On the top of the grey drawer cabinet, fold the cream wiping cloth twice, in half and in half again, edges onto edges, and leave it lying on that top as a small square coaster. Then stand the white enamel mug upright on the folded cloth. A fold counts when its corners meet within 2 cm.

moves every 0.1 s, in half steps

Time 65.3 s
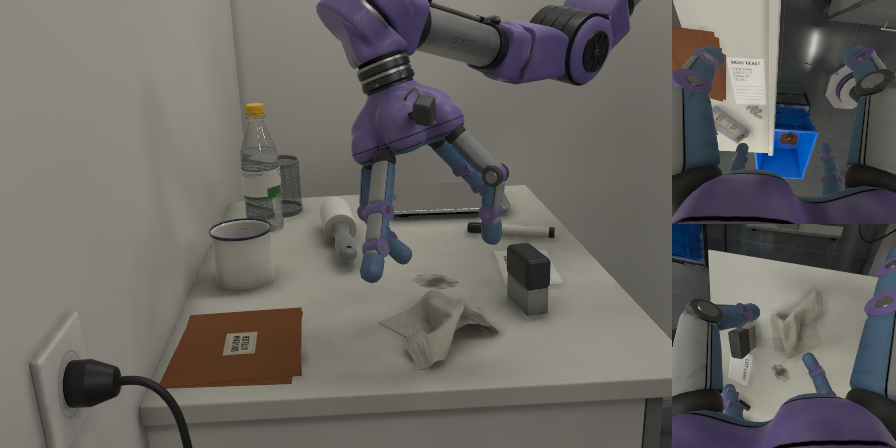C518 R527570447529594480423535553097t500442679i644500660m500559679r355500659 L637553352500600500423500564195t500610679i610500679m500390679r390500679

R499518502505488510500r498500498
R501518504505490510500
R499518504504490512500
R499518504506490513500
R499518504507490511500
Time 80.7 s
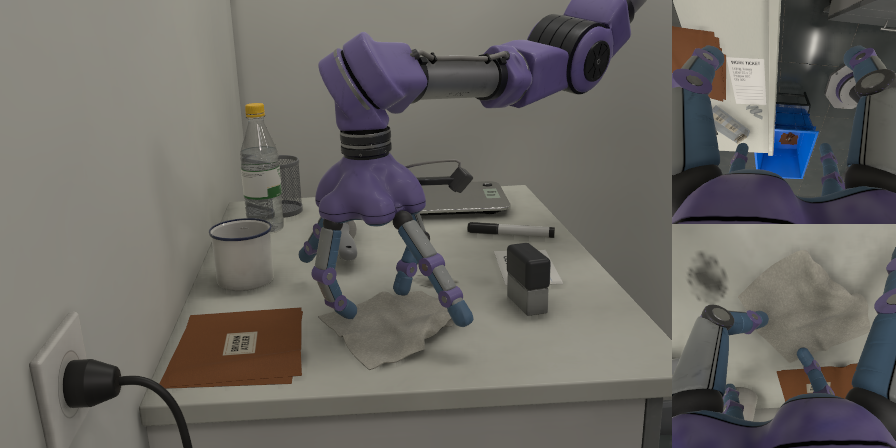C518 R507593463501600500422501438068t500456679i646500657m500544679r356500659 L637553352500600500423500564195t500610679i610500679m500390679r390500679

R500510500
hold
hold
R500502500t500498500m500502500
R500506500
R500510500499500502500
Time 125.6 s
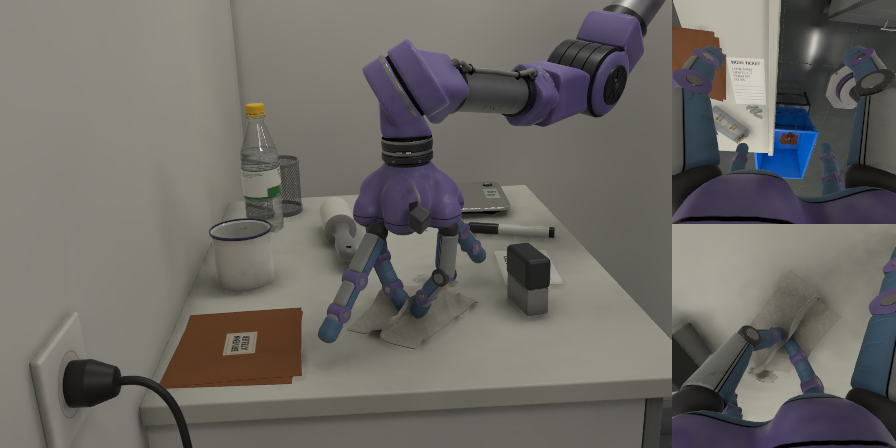C518 R518595460500600500428500569001t500490679i646500658m500511679r354500658 L637553352500600500423500564195t500610679i610500679m500390679r390500679

Rt500505500m500494501
Rt500503498m500495499
Rt500509495i498500502m500489494r503500503
R500508500t500515492i494500505m500483489r507500506
R502506501t500516492i490500508m500482489r507500506
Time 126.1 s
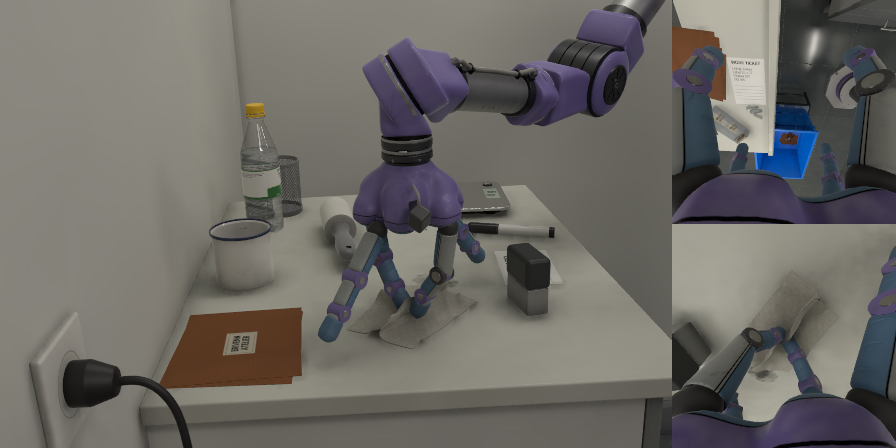C518 R518595460500600500428500569000t500490680i645500658m500509680r355500659 L637553352500600500423500564195t500610679i610500679m500390679r390500679

Rr508500506
Ri492500506r508500506
Ri492500506r508500506
Ri492500505r508500505
Ri492500505r508500505
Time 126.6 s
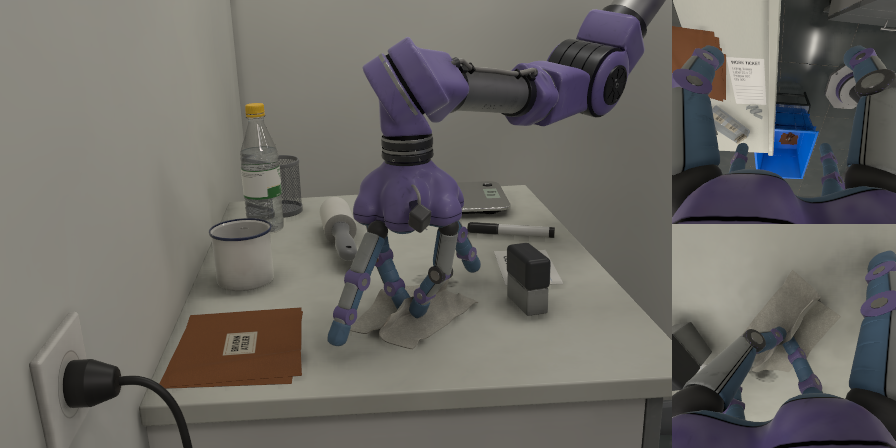C518 R518595460500600500428500569000t500492680i630500670m500510680r369500669 L637553352500600500423500564195t500610679i610500679m500390679r390500679

Ri493500504r507500504
R500500500501498498500i493500504r507500504
R502488501498498495500r506500503
R503476499494498492500i496500502r505500502
R503466499494500492500i497500501r504500502
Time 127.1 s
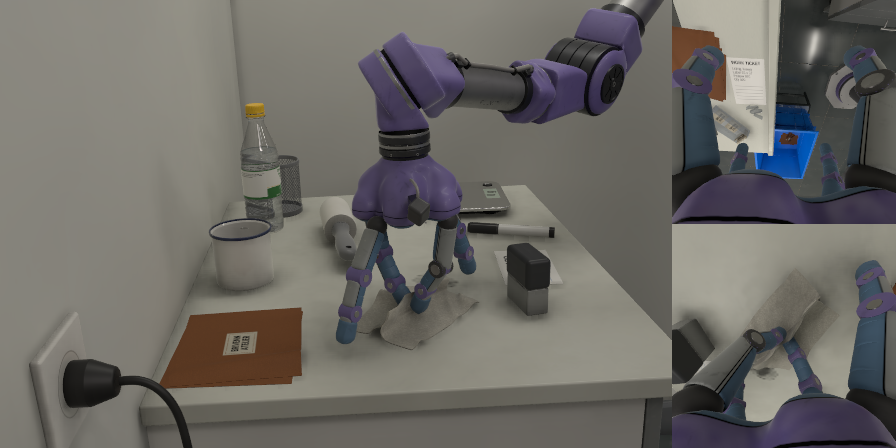C518 R519592460503600498427503568000t500492681i621500675m500510681r380500675 L637553352500600500423500564195t500610679i610500679m500390679r390500679

R504466495494500492500i497500501r504500502
R504468495494500492500i497500501r504500502
R503476499496500494500i497500501
hold
Rr501500500
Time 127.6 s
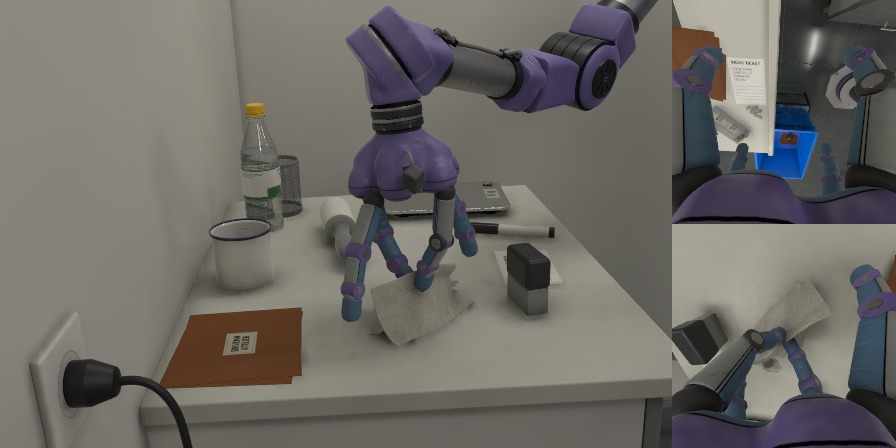C518 R520585459508600494428510568000t500492681i616500677m500510681r384500677 L637553352500600500423500564195t500610679i610500679m500390679r390500679

hold
hold
hold
R501488496497500497500
R501476496494500494500
R501472498494500492500
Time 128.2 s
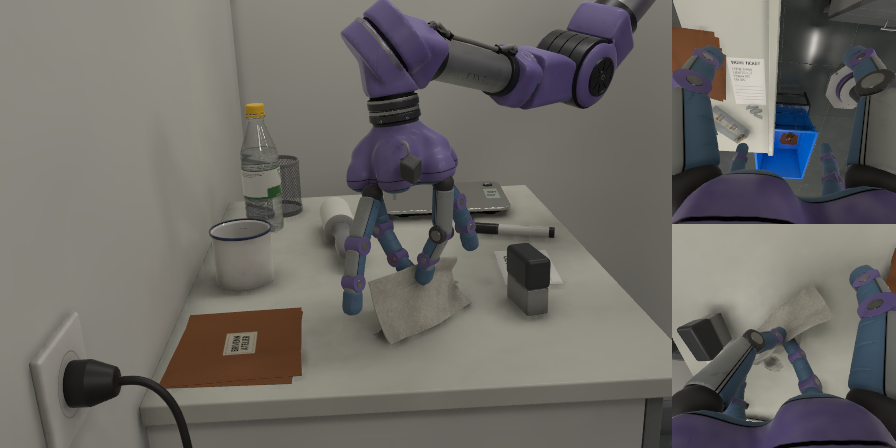C518 R520583459511599492428514568000t500492680i616500677m500510681r385500677 L637553352500600500423500564195t500610679i610500679m500390679r390500679

R500480500496500494500
R500490500
R500496500
hold
hold
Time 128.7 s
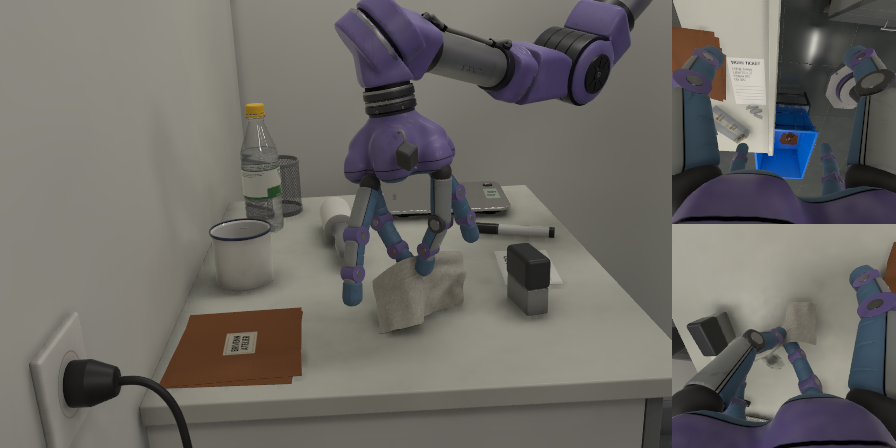C518 R520580459512599490428516568000t500492680i616500677m500510681r385500677 L637553352500600500423500564195t500610679i610500679m500390679r390500679

hold
hold
hold
hold
hold
R489504513494502498500
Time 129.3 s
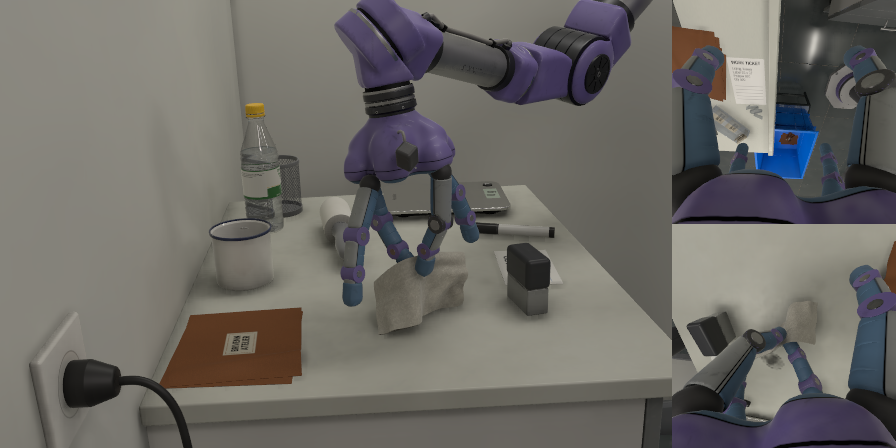C518 R520580459513599490428516568000t500492680i616500677m500510681r385500677 L637553352500600500423500564195t500610679i610500679m500390679r390500679

R478506526491502497500
R472510532491502495500
R473512529491500495500
R473516529493500495500
R473518529495500496500
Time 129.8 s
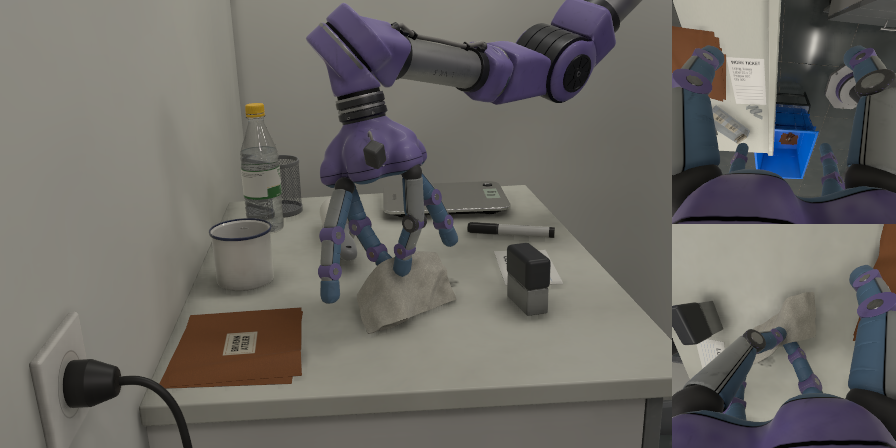C518 R513584466517597483430524567000t500492680i616500677m500510681r385500677 L637553352500600500423500564195t500610679i610500679m500390679r390500679

R483512517
hold
hold
hold
hold
